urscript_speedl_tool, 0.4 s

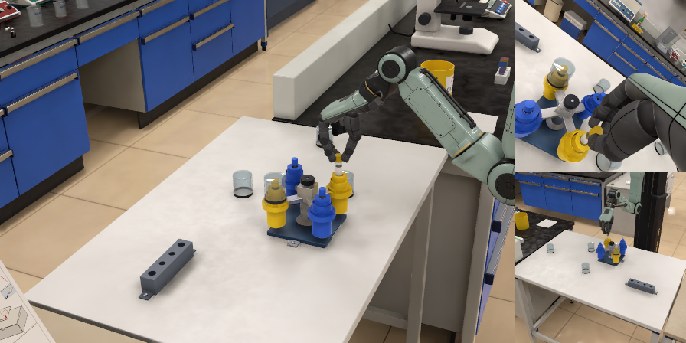R 167 744 1509, 0 100 0, -88 0 48, 8, tips 20 39 148, 32 66 150, 8 66 150, -13 52 67. Base. Camera 1755, -1 46 89, 100 3 0

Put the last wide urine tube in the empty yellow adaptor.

speedl(in_tool([0.000, -0.005, 0.068, 0.00, 0.00, 0.00]), a=5)
rq_move(255)
set_thumb([0.000, 0.000, 0.000])
set_index([0.000, 0.000, 0.000])
set_middle([0.000, 0.000, 0.000])
set_ring([0.000, 0.000, 0.000])
set_base([0.000, 0.000, 0.000])
